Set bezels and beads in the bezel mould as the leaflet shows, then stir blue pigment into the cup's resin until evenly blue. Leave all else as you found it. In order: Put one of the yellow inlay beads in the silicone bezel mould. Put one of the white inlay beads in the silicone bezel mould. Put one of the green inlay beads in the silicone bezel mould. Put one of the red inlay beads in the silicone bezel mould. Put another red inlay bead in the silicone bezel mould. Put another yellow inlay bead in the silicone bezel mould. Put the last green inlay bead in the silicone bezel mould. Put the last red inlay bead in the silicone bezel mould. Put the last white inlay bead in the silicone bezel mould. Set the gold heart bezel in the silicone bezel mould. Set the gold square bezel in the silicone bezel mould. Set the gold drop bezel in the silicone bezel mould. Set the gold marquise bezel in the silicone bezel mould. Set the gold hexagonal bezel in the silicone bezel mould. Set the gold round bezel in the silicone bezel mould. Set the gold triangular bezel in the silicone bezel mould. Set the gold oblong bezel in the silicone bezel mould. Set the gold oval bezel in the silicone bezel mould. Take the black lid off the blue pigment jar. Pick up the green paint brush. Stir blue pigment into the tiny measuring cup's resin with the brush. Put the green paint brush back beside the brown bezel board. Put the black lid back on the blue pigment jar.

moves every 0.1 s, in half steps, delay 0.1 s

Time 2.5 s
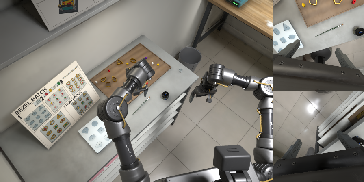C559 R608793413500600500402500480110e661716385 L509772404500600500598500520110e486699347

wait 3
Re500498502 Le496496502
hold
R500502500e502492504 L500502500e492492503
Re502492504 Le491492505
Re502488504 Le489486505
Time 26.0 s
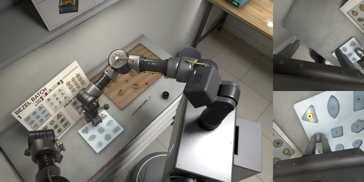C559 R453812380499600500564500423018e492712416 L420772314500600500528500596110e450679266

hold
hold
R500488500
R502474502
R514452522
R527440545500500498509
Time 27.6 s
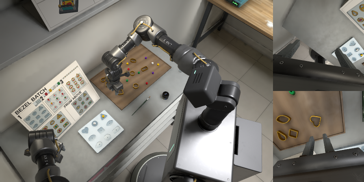C559 R484802434500600500564500423027e525699464 L420772314500600500528500596110e450679266

R568502614e596490557
R566508612e587496546
R554528589e563510529
R536546558e537518514
R519540528
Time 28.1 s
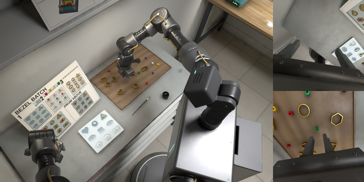C559 R498807457500600500564500423027e543700474 L421771315500600500528500596110e450679266

hold
hold
hold
hold
hold
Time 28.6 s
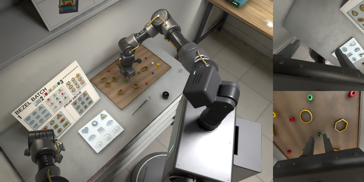C559 R498809459500600500564500423027e544701474 L420772314500600500528500596110e450679266

R500504496
R503508494
R503512494
R502514496
R500514498
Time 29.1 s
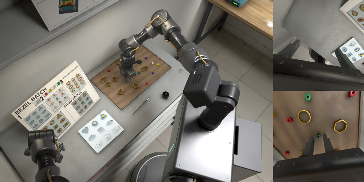C559 R499811458500600500564500423027e543702474 L420772314500600500528500596110e450679266

R500516500500500500483
R500512500
R500506500
hold
hold
R500500500500500500497
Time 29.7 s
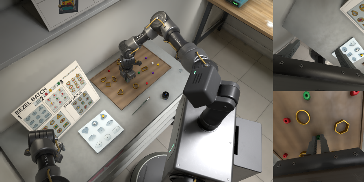C559 R499813458500600500564500423012e543703473 L420772314500600500528500596110e450679266

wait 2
R500490500
R500474498
R494450483
R484436462
R468448428
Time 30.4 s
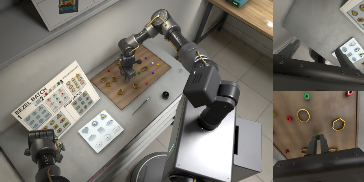C559 R498805455500600500564500423012e543699474 L420772315500600500528500596110e450679266

R457474399e431492468
R453494384e416504456
R451500382e411508448
R451500382e410512440
R451498380e409512431
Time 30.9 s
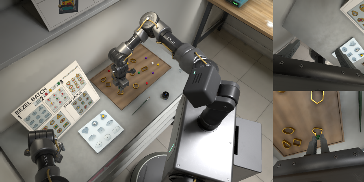C559 R486802428500600500564500423012e524700463 L420772314500600500528500596110e450679266

R453498382e415512428
R453500380e416510420
R451500380
R451500382
R451500384
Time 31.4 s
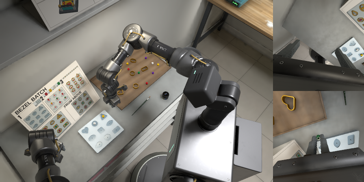C559 R475802399500600500564500423012e504703443 L420772314500600500528500596110e450679266

R453500384
R453502384
R454510388e450514392
R463530413e467522414
R476548445e483532438
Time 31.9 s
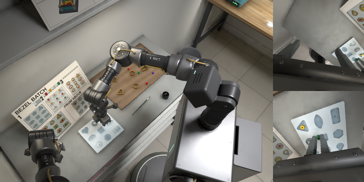C559 R464804373500600500564500423012e492707419 L420772314500600500528500596110e450679266

R491540477
hold
hold
hold
hold
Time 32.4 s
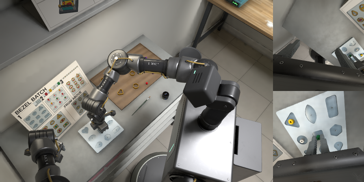C559 R463809370500600500564500423012e491710415 L420772315500600500528500596110e450679266

R500502500
R500504502
R500510502
R500512502
R502512500
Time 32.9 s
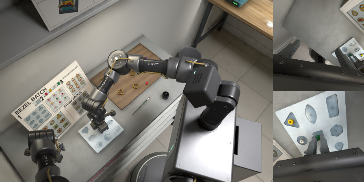C559 R463811370500600500564500423012e491712414 L420772315500600500528500596110e450679266

R502512500
hold
R500504500
hold
hold
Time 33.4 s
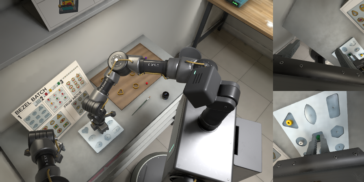C559 R463812370500600500564500423012e491713414 L420772314500600500528500596110e450679266

R500502500500500500507
hold
hold
hold
hold
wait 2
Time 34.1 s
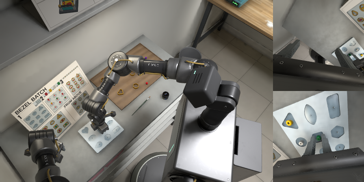C559 R463812370500600500564500423019e491713414 L420772314500600500528500596110e450679266

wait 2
R500488500
R499474506
R501452526500498500500
R504440555500496500508
R505452595500494500500e525454581
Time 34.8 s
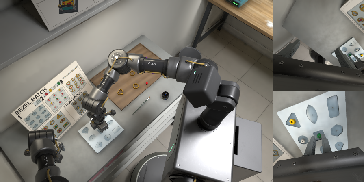C559 R463806373500600500565500424019e492707420 L420772314500600500528500596110e450679266

R508478624500494500500e540468595
R508496640500494500500e549478598
R506500642500492500500e554482593
R507500640500492500500e553484582
R507500638500492500500e550486572
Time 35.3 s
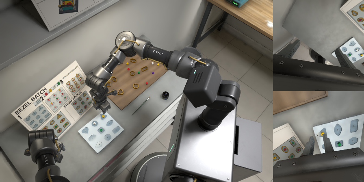C559 R464802403499600500569500428027e503701442 L420772315500600500528500596110e450679266

R508500640500492500500e555486569
R507500640500492500500e550488558
R507500640500492500500e547490550
R506500642500492500500e540492541
R506498642500492500500e534496534
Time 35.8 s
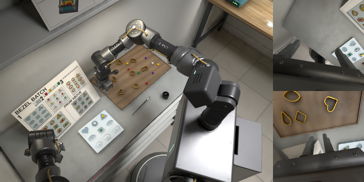C559 R465802437500600499574500433027e515698455 L420772315500600500528500596110e450679266

R508500642502492500500e527500525
R508500640502492500500e518504516
R507506634502494500500e508516505
R504528607502494500500e497536490
R502546571e486552480
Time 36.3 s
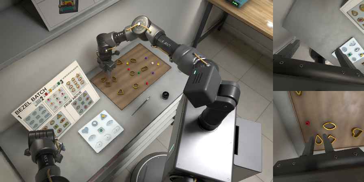C559 R467803470500600500578500437027e518701458 L420772314500600500528500596110e450679266

R502540534
R501520512
hold
hold
hold
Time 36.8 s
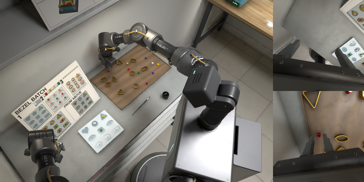C559 R467809477500600500579500439027e517707456 L420772314500600500528500596110e450679266

R500508498
R500518498
R502522498
R502518500500500500483
R500512500
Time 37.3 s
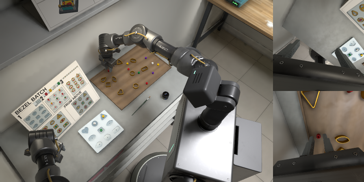C559 R467812477500600500579500438027e516709455 L420772314500600500528500596110e450679266

R500506500
hold
hold
hold
R500502500498500500497
hold
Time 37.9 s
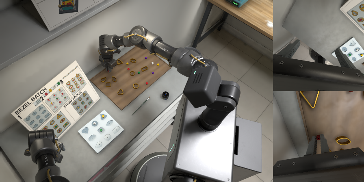C559 R467813477500600500579500438012e516710455 L420772314500600500528500596110e450679266

R500502500500500500500
hold
hold
R500490498
R500476496
